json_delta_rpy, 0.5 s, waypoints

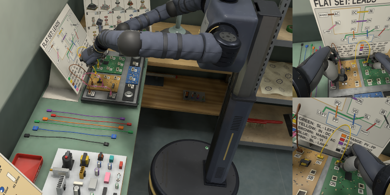R 606 -202 836, 7 30 -95, 99 -12 3, 0, tips 14 38 125, 16 56 126, 6 45 62, -10 43 56, -22 41 51. L 595 -49 956, -15 -52 -84, -93 -21 29, 22, tips 17 -21 107, 17 -72 107, 6 -43 74, -10 -40 66, -22 -39 60. Base. Camera 308 1279 1899, 1 -76 -65, -99 -8 7

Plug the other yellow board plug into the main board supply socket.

{"right": {"position": {"x": -0.8, "y": 0.3, "z": -8.9}, "rotation": {"roll": 0.0, "pitch": 0.0, "yaw": 0.1}, "thumb": {"thumb_x": 1.8, "thumb_y": 14.6, "thumb_z": -4.8}, "index": {"index_x": 2.1, "index_y": -14.3, "index_z": -5.0}, "middle": {"middle_x": 0.0, "middle_y": 0.0, "middle_z": -0.1}, "ring": {"ring_x": -0.1, "ring_y": 0.2, "ring_z": -0.1}, "little": {"little_x": 0.4, "little_y": 0.0, "little_z": -0.1}}, "left": {"position": {"x": -0.2, "y": -0.2, "z": 0.2}, "grip": 0.23, "thumb": {"thumb_x": -0.1, "thumb_y": 0.2, "thumb_z": 0.0}, "index": {"index_x": -0.1, "index_y": 0.6, "index_z": -0.1}, "middle": {"middle_x": 0.0, "middle_y": -0.4, "middle_z": -0.5}, "ring": {"ring_x": 0.0, "ring_y": 0.1, "ring_z": 0.0}, "little": {"little_x": 0.3, "little_y": 0.0, "little_z": -0.1}}}
